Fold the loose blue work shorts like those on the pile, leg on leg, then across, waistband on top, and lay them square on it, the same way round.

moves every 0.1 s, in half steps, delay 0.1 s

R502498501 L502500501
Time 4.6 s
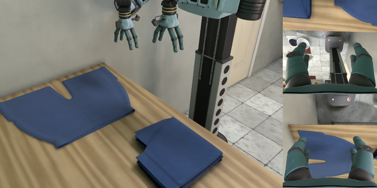C534 R476635574500600500565500424112t519434631i519566631m481566631r481434631e482607645 L526615524500600500435500576112t519566631i519434631m481434631r481566631e594564491

B502504495
B506514483
R503500499 L503500499 B512527467
B518539453
B523548443
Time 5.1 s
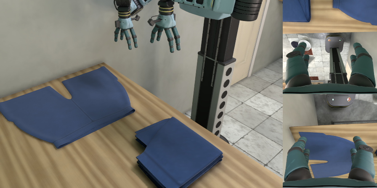C534 R476635575500600500560499420112t519434631i519566631m481566631r481434631e486607644 L522615522500600499441501580112t519566631i519434631m481434631r481566631e590564484

B525553437
B525553436
B523548441
B520540450
B514530463
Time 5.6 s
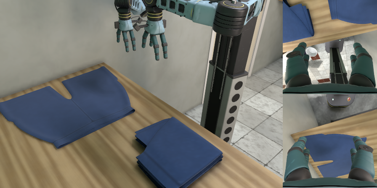C534 R477635569500600500540500408112t519434631i519566631m481566631r481434631e502607638 L509615507500600500460500592112t519566631i519434631m481434631r481566631e567564458

L502496510 B508517479
hold
hold
hold
hold
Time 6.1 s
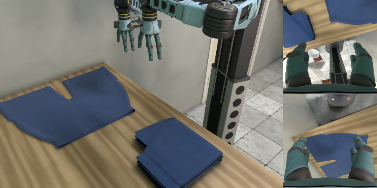C534 R476635570500600500535500406112t519434631i519566631m481566631r481434631e506607635 L505615506500600500465500594112t519566631i519434631m481434631r481566631e558564451

hold
hold
hold
hold
hold
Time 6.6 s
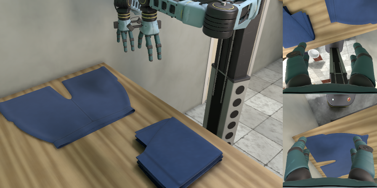C534 R476635570500600500535500406112t519434631i519566631m481566631r481434631e506607635 L505615506500600500465500594112t519566631i519434631m481434631r481566631e558564451

hold
hold
hold
R495504506500508500500t500504500i500496500m500496500r500504500e496492509 L498508499500508500500t500495500i500505500m500505500r500495500
R489510514500518500500t500512500i500488500m500488500r500512500e493484519 L493514501500516500500t500488500i500512500m500512500r500488500
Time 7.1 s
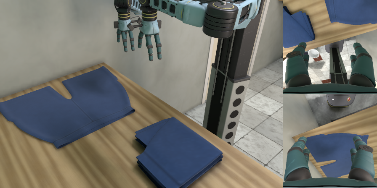C534 R476635570500600500535500406112t519434631i519566631m481566631r481434631e506607635 L505615506500600500465500594112t519566631i519434631m481434631r481566631e558564451

R480516523500526500500t500512500e493476528 L488524501500524500500t500488500i500512500m500512500r500488500
R473520527500532500500t500511500i500489500m500489500r500511500e494474530 L483528503500530500500t500489500i500511500m500511500r500489500
R469524532500536500500t500511499i500490499m500490499r500510499e494472530 L481534502500536500500t500489500i500511500m500511500r500489500
R466526533500540500500t500511500i500489500m500489500r500511500e496476531 L479536501499540502500t500489500i500511500m500511500r500489500
R462528537499544502500t500511500i500489500m500489500r500511500e500484527 L478540500499542502500t500489500i500511500m500511500r500489500
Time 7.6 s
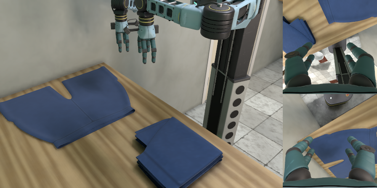C534 R471639575501600500516500401082t519452631i519550631m481550631r481450631e505603640 L502620506501600500483500599081t519548631i519450631m481450631r481550631e557566452

R461528539499546502500t500505500i500495500m500495500r500505500e505492522 L476542499501544503500t500497500i500505500m500505500r500495500
R460530541500550500500t500504500i500496500m500496500r500504500 L475544501502546501500t500485499i500523498m500523498r500477498
R459532542500552500500t500501500i500499500m500499500r500501500 L473546500500548500500t500496500i500506500m500506500r500494500
R457534543500552500500t500507499i500489499m500489499r500511499 L473548500499550502500t500483497i500524495m500524495r500476495
R457534543499552502500t500501500i500497500m500497500r500503500 L473548500499552502500t500505500i500493500m500493500r500507500
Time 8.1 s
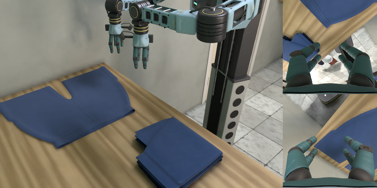C534 R463645582501600500483500402066t519460631i519542631m481542631r481458631e506601644 L497629506501600500515500599050t519534631i519468631m481468631r481532631e554569455

R457534543501552503500t500507499i500489499m500489499r500511499 L473546500501550503500
R457532543501552503500t500497500i500502500m500502500r500498500 L473548500500550500500
R457532542502552501500 L473546500500548500500
R460532541500550500500 L473546500499548502500
R461530539500548500500 L476544499501546503500
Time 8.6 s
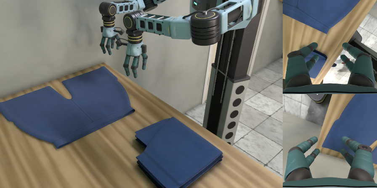C534 R453652591501600500449500414060t519462631i519537631m481537631r481463631e507602646 L490639506501600500548500588061t519538631i519462631m481462631r481538631e550573459

R465528536499544502500 L478540500501544503500
R466524533501542503500 L479538498501540503500
R470524530501538503500 L480534499499538502500
R473520527502534501500 L482530500500532500500
R475518523500530500500 L487526500500528500500
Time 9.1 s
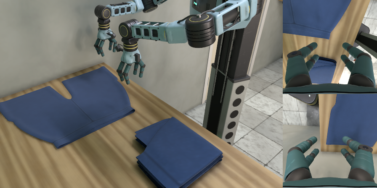C534 R446658598500600500426500433062t519461631i519539631m481539631r481461631e507603645 L485647506500600500571500570061t519539631i519461631m481461631r481539631e547577462

L491518500
L498510499499510502500
R501500503501504503500
hold
L503498499
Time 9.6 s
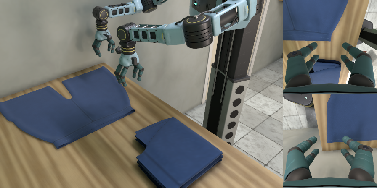C534 R443660601500600500419500442062t519461631i519539631m481539631r481461631e507603644 L484650506500600500578500562061t519539631i519461631m481461631r481539631e546578465

R502498501500500500500
hold
hold
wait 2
R505498498 L505498498
R505496498 L507498499
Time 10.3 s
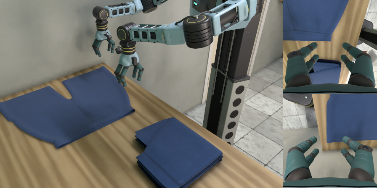C534 R443660601500600500419500442062t519461631i519539631m481539631r481461631e507603644 L483650506500600500578501562061t519539631i519461631m481461631r481539631e546578465

R505496498
hold
hold
L503498499
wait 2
R502508501 L503512499500502500500
R502518501 L502526501
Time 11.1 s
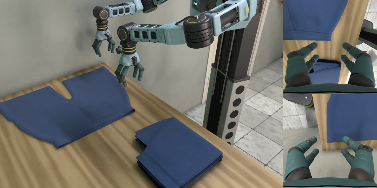C534 R443660601500600500419500442062t519461631i519539631m481539631r481461631e507603644 L484650506500600500578501562061t519539631i519461631m481461631r481539631e546578464

R502530501 L500540500500504500500
R499536502 L497548501502504501500
R499542502 L497556501500506500500
R499546502500502500500 L499564502500506500500
R499548502 L499568502500506500500
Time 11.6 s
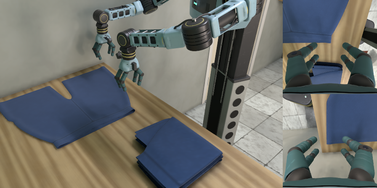C534 R443665601500600500419500442062t519461631i519539631m481539631r481461631e507605643 L483657507500600500580500561061t519539631i519461631m481461631r481539631e546582466

R498550504 L499570502502506501500
R498552504 L497572501501506503500
R496554503 L497572501499508502500
R496552503 L499572502499508502500
R497550501 L499568502
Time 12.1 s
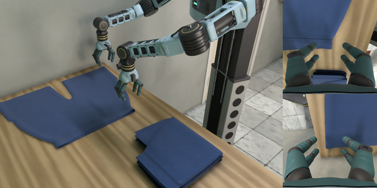C534 R442676602501600500418501443062t519461631i519539631m481539631r481461631e508607639 L482672507500600500582500557061t519539631i519461631m481461631r481539631e545588471

R499546502 L499564502499506502500
R499542502501502503500 L500560500
R501538503 L499552502500506500500
R501532503 L500544500
R502520501 L500528500
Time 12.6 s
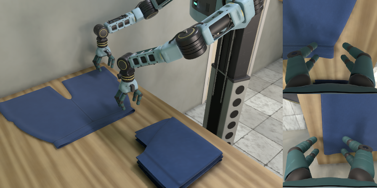C534 R441686602500600500418500443062t519461631i519539631m481539631r481461631e507609634 L482685508500600500584500554061t519539631i519461631m481461631r481539631e544595478

R502510501500500500500
R503502499
hold
hold
Rt500505500i500495500m500495500r500505500 Lt500495500i500505500m500505500r500495500
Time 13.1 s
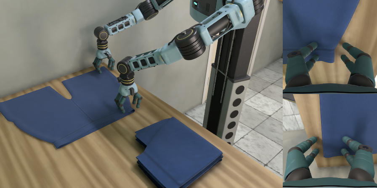C534 R441688602500600500418500443062t519461631i519539631m481539631r481461631e507610633 L481688508500600500585500553061t519539631i519461631m481461631r481539631e543597481

L503500499
Rt500505500i500495500m500495500r500505500 Lt500495500i500505500m500505500r500495500
Rt500505500i500495500m500495500r500505500 Lt500495500i500505500m500505500r500495500
Rt500505500i500495500m500495500r500505500 Lt500495500i500505500m500505500r500495500
Rt500505500i500495500m500495500r500505500 Lt500495500i500505500m500505500r500495500
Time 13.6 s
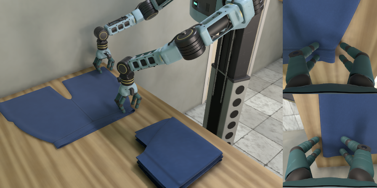C534 R441688602500600500418500443051t519467631i519534631m481534631r481467631e507610633 L481688508500600500585500553050t519532631i519466631m481464631r481533631e543597481

Rt500505500i500495500m500495500r500505500 Lt500495500i500505500m500505500r500495500
Rt500505500i500495500m500495500r500505500 Lt500495500i500505500m500505500r500495500
Rt500504500i500495500m500495500r500505500 Lt500495500i500505500m500505500r500495500
Rt500504500i500495500m500495500r500505500 Lt500495500i500505500m500499500r500495500
Rt500504500i500495500m500495500r500505500 Lt500495500i500505500m500499500r500495500
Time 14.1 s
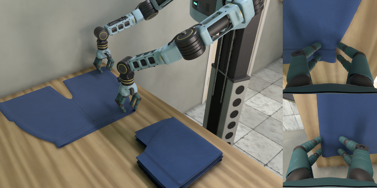C534 R441688602500600500418500443039t519475631i519529631m481529631r481474631e507610633 L481688508500600500585500553037t519524631i519472631m481467631r481526631e543597481

Rt500504500i500495500m500495500r500505500 Lt500495500i500506500r500495500
Rt500504500i500494500m500495500r500505500 Lt500495500r500495500
Rt500504500i500494500m500494500r500505500 Lt500495500i500506500r500495500
Rt500504500i500494500m500494500r500505500 Lt500495500i500506500r500495500
Rt500504501i500494500m500494500r500505500 Lt500495500i500506499r500495500
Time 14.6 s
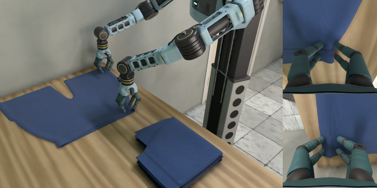C534 R441688602500600500418500443028t519481631i519524632m481524631r481481631e507610633 L481688508500600500585500553025t519517631i519476632m481467631r481519631e543597481

Rt500504501i500494500m500494500r500505500 Lt500495500i500507499r500495500
Rt500505500i500493499m500494499r500505500 Lt500495500i500507499r500495500
Rt500506499i500493499m500494499r500505500 Lt500494500r500494500
Rt500506500i500493500m500494500r500505500 Lt500494500i500506500r500494500
Rt500505500i500494500m500495500r500505500 Lt500494500i500506500r500494500
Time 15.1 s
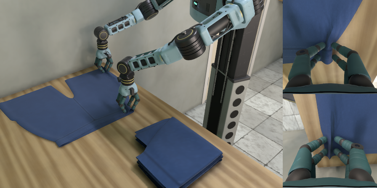C534 R441688602500600500418500443014t519488631i519518631m481517631r481488631e507610633 L481688508500600500585500553012t519510631i519481631m481467631r481513631e543597481

Rt500505500i500494500m500495500r500505500 Lt500494500r500494500
Rt500506500i500493500m500494500r500505500 Lt500494499i500507499r500494499
Rt500506500i500493499m500494500r500505500 Lt500494499i500507499r500494499
Rt500506500i500492499m500494500r500506500 Li500508499r500494499
Rt500506499i500492499m500493499r500507499 Li500503499r500495500
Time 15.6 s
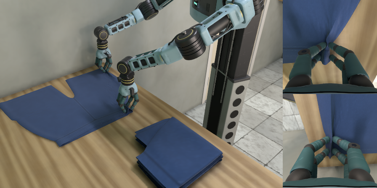C534 R441688602500600500418500443003t519494632i519513632m481513632r481492632e507610633 L481688508500600500585500553003t519503632i519484632m481467631r481505631e543597481

Rt500504498i500495498m500495498r500504498 Lt500493497i500512496m500510499r500492497
Rt500516492i500476488m500476488r500522488 Lt500481489i500531484m500530491r500476484
Rt500527483i500460473m500461473r500537472 L503502499500500500500t500472479i500544468m500545479r500465468
Rt500533475i500452460m500453460r500545459 Lt500469475i500547462m500542475r500467467
Rr500544459 Lt500469476m500540477
Ri500453460 Lr500469469
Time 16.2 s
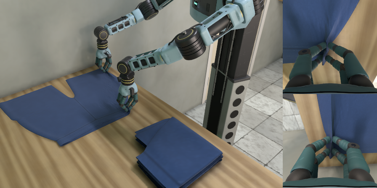C534 R441688602500600500418500443000t518496632i519512632m481511632r481494632e507610633 L481688508500600500585500553000t519501631i519485632m481478629r481494627e543597481

hold
hold
hold
hold
hold
hold
hold
hold
L504504497
hold
R502504501
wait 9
R503492499 L503496504
R505480498 L501490507
R510466498 L505482507500502500500
R516456499500502500500 L511474505
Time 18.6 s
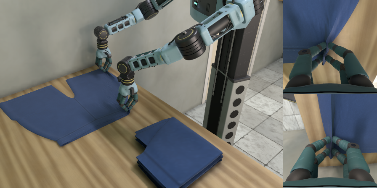C534 R441687602500600500418500443000t518497631i519512632m481511632r481494632e507610633 L481688508500600500585500553000t519501631i519485632m481478629r481494627e543597481

R524448501 L517468502500502500500
R529444501 L522466500500502500500
R535444501500504500500 L528468498
R537446502 L530468499500504500500
R541446502500504500500 L534468499501504498500
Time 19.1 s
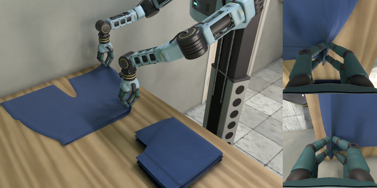C534 R444678602500600500417500444000t518497631i519511632m481511632r481494632e510609641 L483682509499600500586501551000t519501631i519485632m481478629r481494627e544593475

R546446502500504500500e513486542 L536468500501504498500
R549448504501504498500e513484542 L539470501500504500500
R549450504501504498500 L541472502500504500500
R549454504499504497500 L542474501500504500500
R547456503498504499500 L540474500501504498500
